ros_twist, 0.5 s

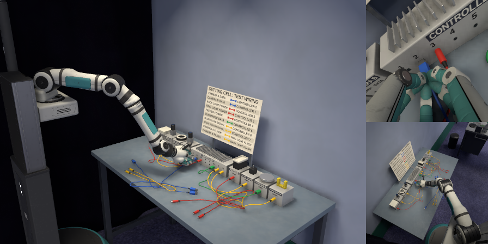R 676 -428 861, 85 2 -53, -53 0 -85, 2, tips 0 -8 145, 11 -4 146, 7 7 146, -7 7 146, -11 -4 146. Base. Camera -486 -1811 1748, 59 73 -34, 78 -63 0

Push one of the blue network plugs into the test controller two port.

twist: {linear: {x: 0.015, y: -0.001, z: 0.002}, angular: {x: 0.01, y: -0.20, z: 0.00}}
gripper: {position: 0.000}
thumb: {thumb_x: 0.000, thumb_y: 0.000, thumb_z: 0.000}
index: {index_x: 0.000, index_y: 0.000, index_z: 0.000}
middle: {middle_x: 0.000, middle_y: 0.000, middle_z: 0.000}
ring: {ring_x: 0.000, ring_y: 0.000, ring_z: 0.000}
little: {little_x: 0.000, little_y: 0.000, little_z: 0.000}
cmd_vel: {linear: {x: 0.000, y: 0.000}, angular: {z: 0.000}}
